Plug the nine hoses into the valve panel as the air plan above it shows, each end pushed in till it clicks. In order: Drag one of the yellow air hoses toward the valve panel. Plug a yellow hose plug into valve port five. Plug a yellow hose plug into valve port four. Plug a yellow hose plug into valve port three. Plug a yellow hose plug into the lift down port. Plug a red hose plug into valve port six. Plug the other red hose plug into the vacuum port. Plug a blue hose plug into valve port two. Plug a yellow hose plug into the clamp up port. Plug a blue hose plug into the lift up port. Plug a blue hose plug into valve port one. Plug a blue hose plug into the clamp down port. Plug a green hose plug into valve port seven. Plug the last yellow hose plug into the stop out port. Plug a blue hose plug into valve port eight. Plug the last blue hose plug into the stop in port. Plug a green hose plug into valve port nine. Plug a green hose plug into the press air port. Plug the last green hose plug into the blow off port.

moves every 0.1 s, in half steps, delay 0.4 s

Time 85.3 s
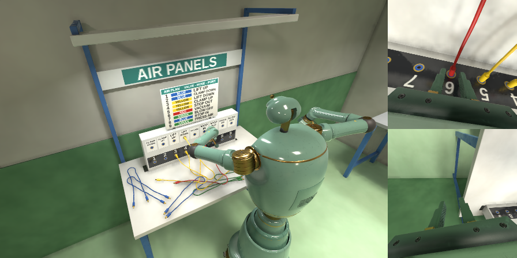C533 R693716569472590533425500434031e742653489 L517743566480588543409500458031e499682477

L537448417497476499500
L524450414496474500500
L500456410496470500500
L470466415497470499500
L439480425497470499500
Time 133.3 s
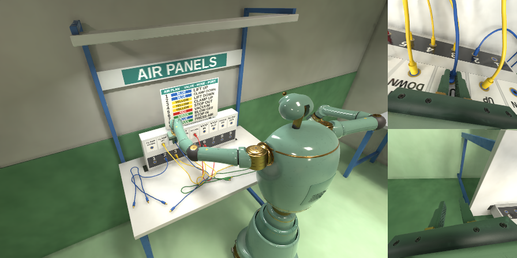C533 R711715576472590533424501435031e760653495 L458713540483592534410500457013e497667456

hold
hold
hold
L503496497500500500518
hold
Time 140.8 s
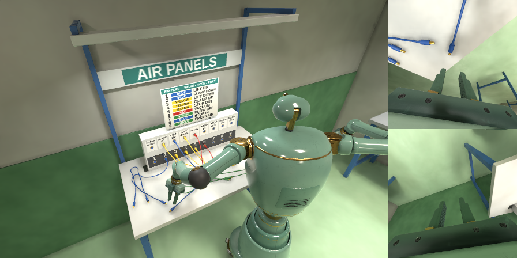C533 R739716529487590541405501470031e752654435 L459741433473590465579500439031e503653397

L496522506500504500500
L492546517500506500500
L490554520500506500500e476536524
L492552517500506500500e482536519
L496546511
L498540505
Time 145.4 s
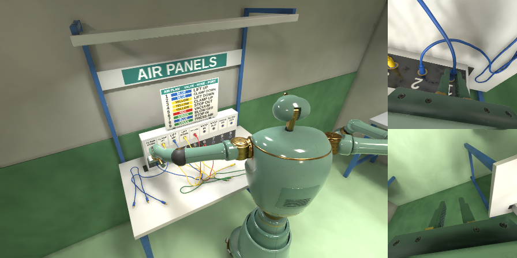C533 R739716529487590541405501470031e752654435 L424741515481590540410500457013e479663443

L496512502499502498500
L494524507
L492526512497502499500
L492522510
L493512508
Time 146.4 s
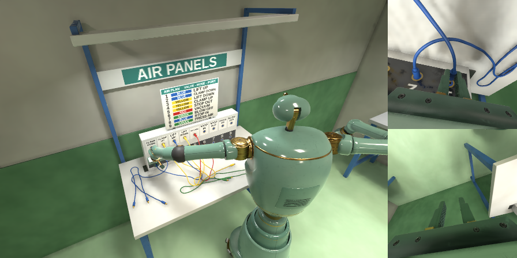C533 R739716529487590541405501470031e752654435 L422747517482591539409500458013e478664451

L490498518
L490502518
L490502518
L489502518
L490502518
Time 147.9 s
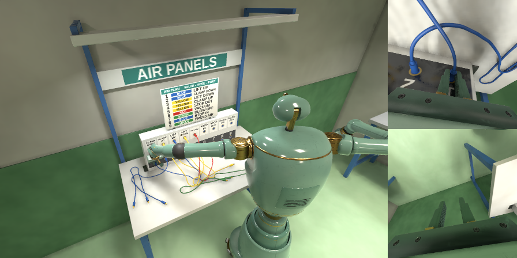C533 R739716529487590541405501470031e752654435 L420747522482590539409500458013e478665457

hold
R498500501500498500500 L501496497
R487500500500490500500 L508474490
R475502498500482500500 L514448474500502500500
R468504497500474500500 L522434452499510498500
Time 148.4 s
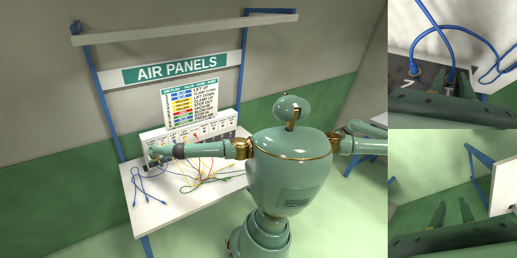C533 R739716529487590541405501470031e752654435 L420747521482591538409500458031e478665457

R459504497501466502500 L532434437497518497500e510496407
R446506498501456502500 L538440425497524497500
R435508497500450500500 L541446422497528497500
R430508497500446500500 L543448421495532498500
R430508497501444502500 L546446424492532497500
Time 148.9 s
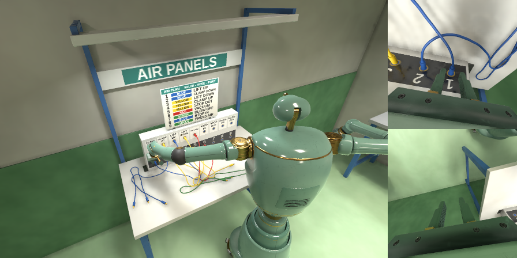C533 R734716529482590539409501458031e752654437 L422738515483591538408500461031e479663445

R432508496501446502500 L558448440492534497500
R430508497500446500500 L572450460492536497500e526490451
R431508499498446501500 L582456491492536497500e517490470
R431508499499444503500 L590462518493534499500e507484490
R431508499501444502500 L594468536493532499500e499486503
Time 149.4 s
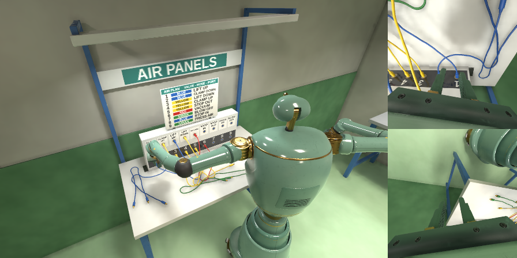C533 R716718529466590527439501420031e754656446 L433722494494593536401499485031e485661421

R433508498500446500500 L592470541495530498500
R432508496500446500500 L590472542495530498500
R432508496501446502500 L593472543493530499500
R433508498501446502500 L593472545493530499500e483490534
R433508498500446500500e469516591 L591472544494530501500e479498540
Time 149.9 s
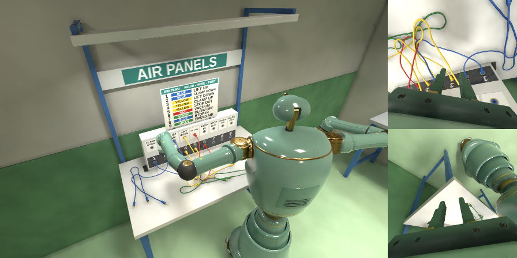C533 R695721528457590503494500400031e755660463 L458709495505595530402499520031e489657413

R431508499500446500500e461512593 L583472550494532501500
R431508499501446502500 L569476554494532501500
R433508498498446501500 L536486554496526500500
R433506498500446500500 L504494547498518501500
R430506497501446502500 L493498528500510500500
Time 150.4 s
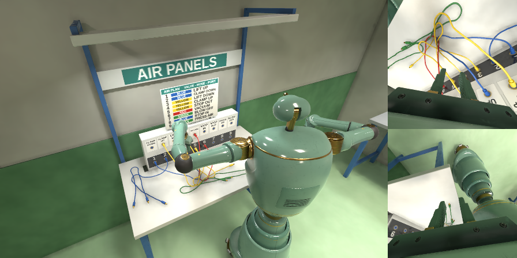C533 R675724528461590480546500411031e750666487 L483701507510597522411499546031e486654421

R432508496501446502500
R432508496501446502500 L501498497500500500500
R433508498501446502500
R433508498500446500500 L500500500
R431508499500446500500
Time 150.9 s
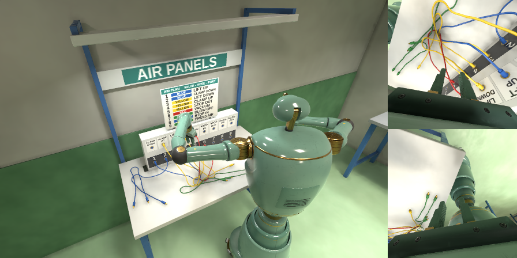C533 R658726528475590464582500442031e734670512 L489699518513598516421500561031e480655436

R431508499501446502500
R433508498501446502500
R433508498503446501500
R433508498503448501500
R437508498501452502500
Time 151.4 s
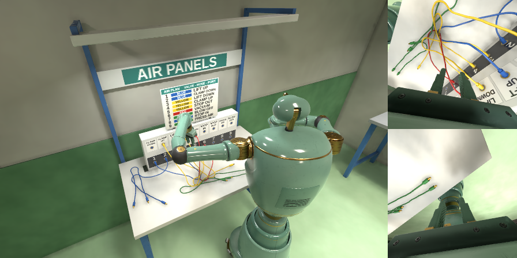C533 R636729528499590455600500498031e708673529 L489699518513598516421500561031e480655437

R447506500501458502500
R462504500501470502500
R475504498501480502500
R481504498501484502500
R482502499502486499500
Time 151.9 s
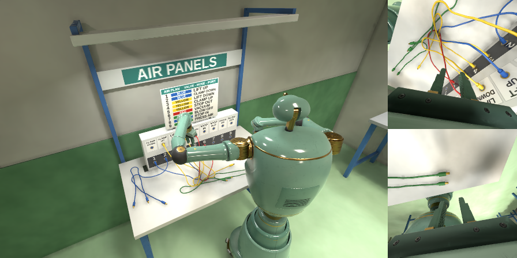C533 R618731527520590461589500546031e680674536 L489699518513598516421500561031e480655437

R489500501502492499500
hold
hold
hold
R499500498
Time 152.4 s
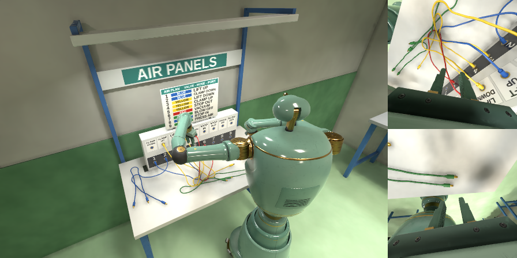C533 R612732527527590465579500561031e668675535 L489699518513598516421500561031e480655437

hold
R499502498
hold
hold
hold
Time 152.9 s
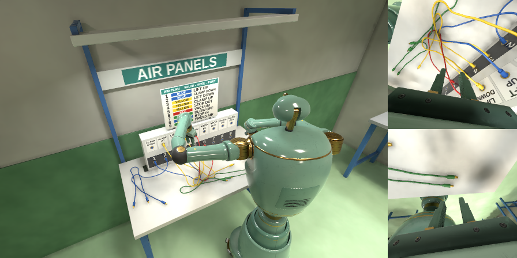C533 R611732527527590466579500562031e667675535 L489699518513598516421500561031e480655437

B500501500
B499503500
B499506502
B498509503
B497512504
B496514506
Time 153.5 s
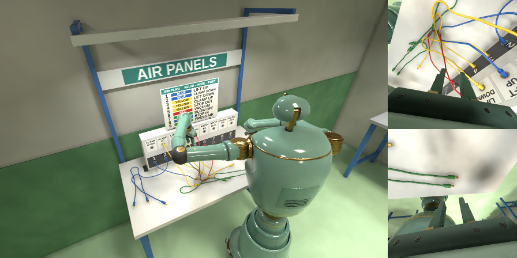C533 R611733527527590466579500562031e667675535 L489699518513598516421500561031e480655437

B496517507
B495520508
B494523509
B494526509
B493529510
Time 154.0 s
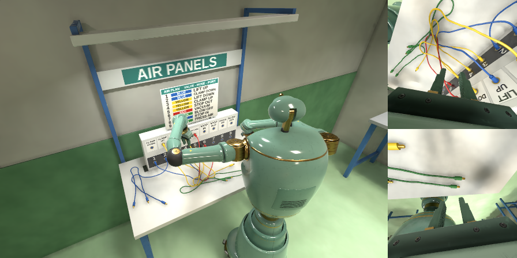C533 R604733526528590466578500563031e660675534 L483699514513598516420500560031e475655433

B493531512
B492532513
B491534513
R502498499 B491537513
B491538514
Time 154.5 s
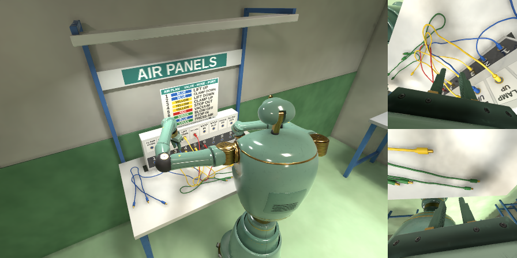C533 R586733520529590467575500566031e644675531 L465699505512598517418500557031e462655424

B490539515
B490541516
B490542516
B489543516
B489544517
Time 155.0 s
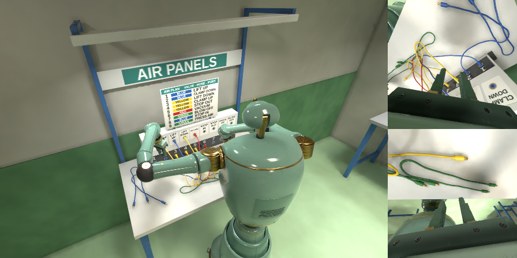C533 R562732513531590469572500570031e619675527 L442699490511598518415500552031e443655410

B489545517
B489545517
B489545517
B488545517
B488545517
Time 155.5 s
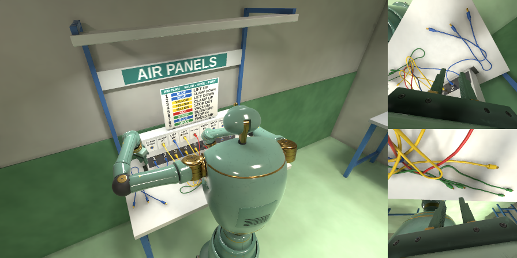C533 R537732503533590471568500574031e591675519 L418699474510598518412500547031e422655392

B489544517
B489543517
B489543516
B490542515
B490540515
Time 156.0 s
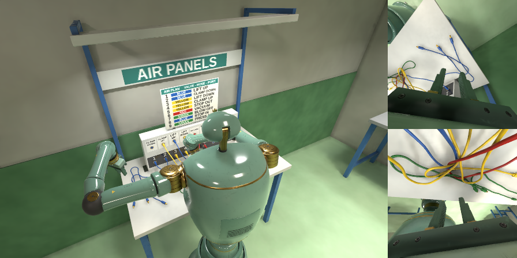C533 R508732489534590473563500578031e561675510 L391699452509598519409500541031e401655371

B490539515
B491538514
B492535514
B492533513
B492531512
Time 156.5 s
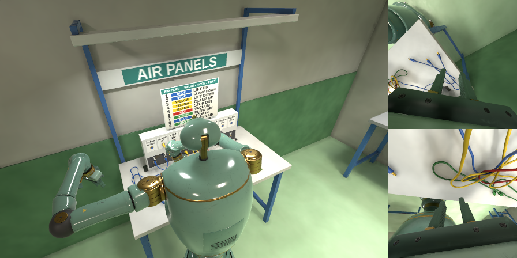C533 R482732475536590475558500582031e534675499 L368699431508598519407501536031e383655351

B493529511
B494527510
B494524509
B494522508
B495519507
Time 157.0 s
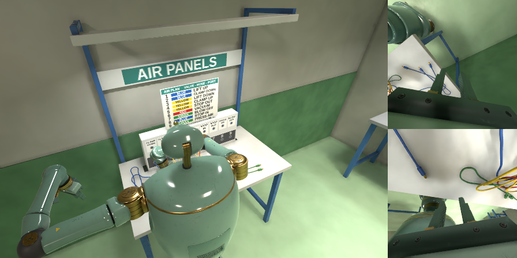C533 R460732461537590477553500585031e511675488 L348699411507598520405500530031e369655333

B496516506
B497513505
B498510504
B499507503
B499504501
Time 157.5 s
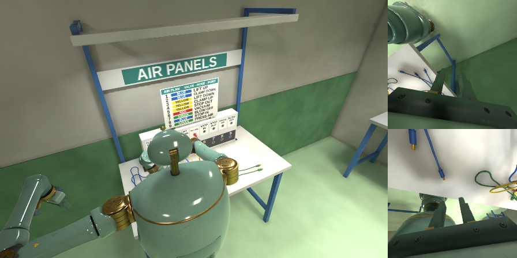C533 R447732452538590478550499586031e497675481 L337699398506598520404500527031e360655320

hold
hold
hold
hold
R501524497
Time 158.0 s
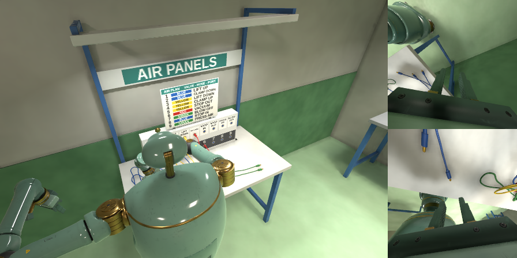C533 R443732449538590479549500587031e492675478 L333699394506598520404501526031e356655316

R503548497500498500500
R504552498
R504544498
R504524498
R502506499
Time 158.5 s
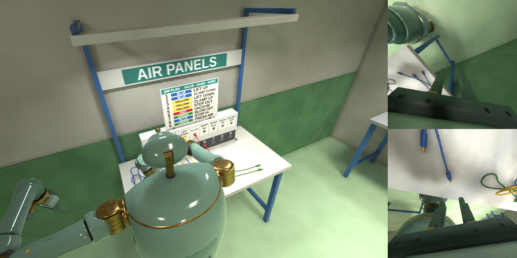C533 R443736449539590479549500587031e492677478 L334699394506598520404500526031e356655316

R500500500
hold
R499502498
R497522499498498501500
R496546500
R497554499
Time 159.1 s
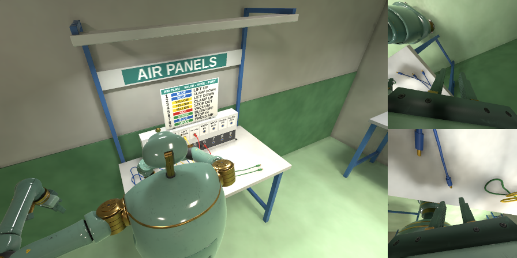C533 R444744449539590479548500587031e492684476 L334699394506598520404500526031e356655316

R498552501501500502500
R498548501
R499540498
R499534498
R500528500
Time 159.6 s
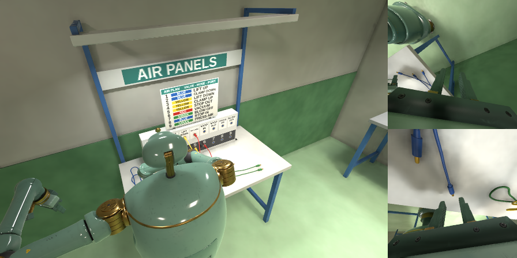C533 R443754449539590478548500588031e491690473 L334699394506598520404500526031e356655316

R502516499
hold
hold
R500500500
hold
